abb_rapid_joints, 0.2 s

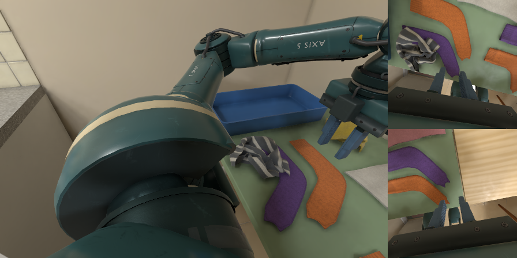R joints 104 51 -82 114 -73 104 -114, 388 -201 202, -1 0 -100, 0 -100 0, 30. L joints 102 61 -81 114 -77 106 -123, 394 269 192, -1 2 -100, 3 -100 -2, 32. Torso joints 304. Base. Head 75 38. Camera 52 83 445, 21 76 -62, 97 -26 0
T_ROB_R: MoveAbsJ [104.4,51.1,-82.0,114.2,-73.0,103.7,-114.0], vmax, fine, tool0;
T_ROB_R: g_MoveTo 29.6;
T_ROB_L: MoveAbsJ [101.6,60.8,-80.7,113.5,-76.8,106.4,-123.2], vmax, fine, tool0;
T_ROB_L: g_MoveTo 31.6;
Set_torso [304.2];
Set_base [0.0,0.0,0.0];
Set_head [74.9,38.1];

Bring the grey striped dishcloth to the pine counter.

T_ROB_L: MoveAbsJ [100.0,67.6,-80.6,117.4,-77.8,105.7,-124.5], vmax, fine, tool0;
Set_head [74.7,38.1];
